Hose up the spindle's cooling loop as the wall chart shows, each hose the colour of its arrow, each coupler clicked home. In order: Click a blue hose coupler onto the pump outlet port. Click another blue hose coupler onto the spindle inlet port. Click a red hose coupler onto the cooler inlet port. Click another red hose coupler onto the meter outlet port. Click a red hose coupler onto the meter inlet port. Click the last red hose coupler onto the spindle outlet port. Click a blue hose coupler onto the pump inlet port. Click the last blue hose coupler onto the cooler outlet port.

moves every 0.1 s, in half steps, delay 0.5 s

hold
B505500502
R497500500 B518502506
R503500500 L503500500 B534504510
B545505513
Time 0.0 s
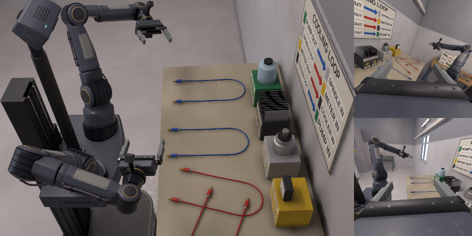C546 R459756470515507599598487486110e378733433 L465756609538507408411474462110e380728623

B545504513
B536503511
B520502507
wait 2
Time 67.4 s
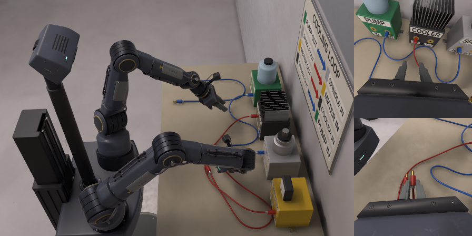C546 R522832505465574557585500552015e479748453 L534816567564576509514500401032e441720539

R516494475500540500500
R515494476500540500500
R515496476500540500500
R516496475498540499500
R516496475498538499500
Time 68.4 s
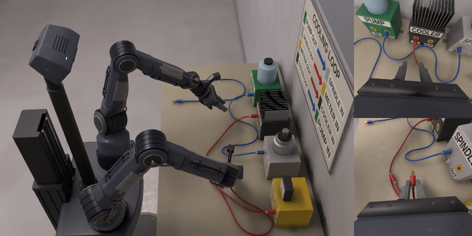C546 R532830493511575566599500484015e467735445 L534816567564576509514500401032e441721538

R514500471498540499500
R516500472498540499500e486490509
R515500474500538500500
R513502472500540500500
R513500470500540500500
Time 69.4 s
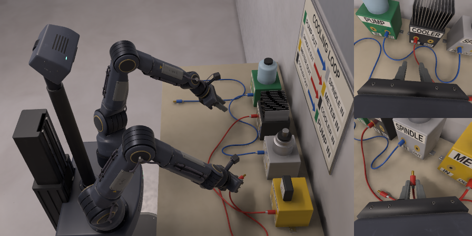C546 R541830480551575543564500424014e459729443 L534816567564576509514500401032e441721538

R512504471498538499500e517510460
R512502467501538498500
R512504471501538498500
R525508476500532500500
R540510480500524500500
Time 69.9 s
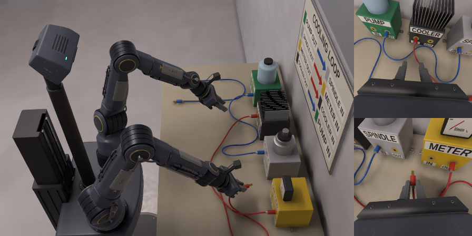C546 R544831472562575523534500406014e458728444 L534816567564576509514500401032e441721538

R550512487499514502500
R546508495
R531504498
hold
hold
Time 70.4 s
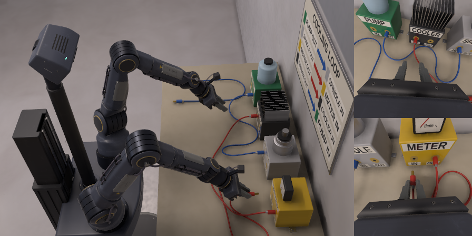C546 R550833465566575503504500400014e462731441 L534816567564576509514500401032e441721539

hold
hold
R503500502497496490500
R508504503494492485500e502504534
R506504505494494488500
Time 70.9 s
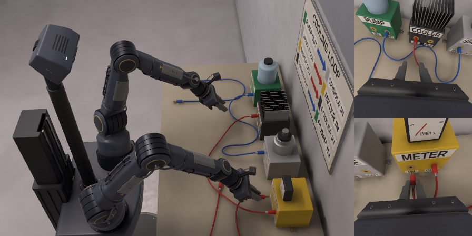C546 R558835464566575499499500400014e468736442 L534816567564576509514500401032e441721539

R508500499
R510498500
R514498501
R514498501
R516498499
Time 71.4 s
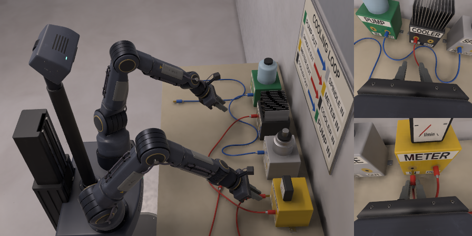C546 R559836465570571500503497400014e468736446 L534816567564576509514500401032e441721538

R516496499
R520496500
R523496500
R526494499
R530494500
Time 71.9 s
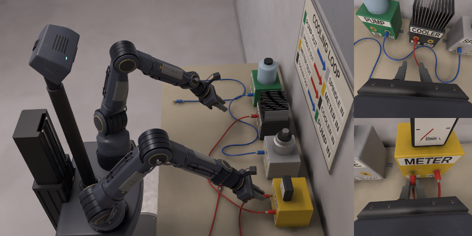C546 R562836465571570500503497400014e470737447 L534816567564576509514500401032e441721538

R533494500
R534494501
R533492500
R534492501
R533492500
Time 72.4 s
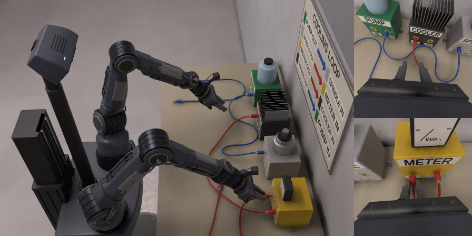C546 R563836465570572499503497400015e470738448 L534816566564576509514500401032e441721538

R526492499
R514492501
R510492500
R507492500
R507492500
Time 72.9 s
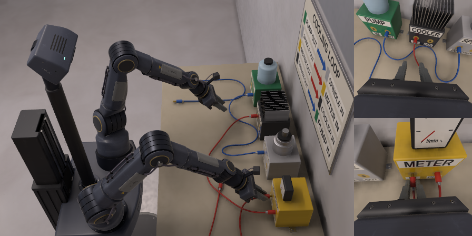C546 R564836465569572499503496400015e471739447 L533816566564576509514500401032e441721538

hold
hold
R510492500498500499500
R514490501499498502500e505504504
R517490500500498503500e508506489
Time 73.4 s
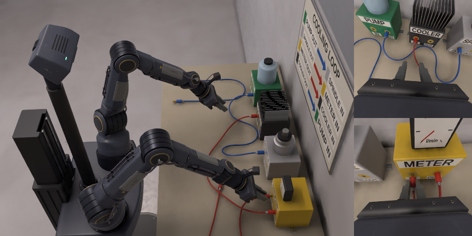C546 R564836465570571500503497400014e471738448 L534816567564576509514500401032e441721538

R523490500502498501500e513510480
R523492500501500496500e508508506
R526494499501500488500e500506540
R526494499499500484500e499506552
R526496499500500483500e501508538
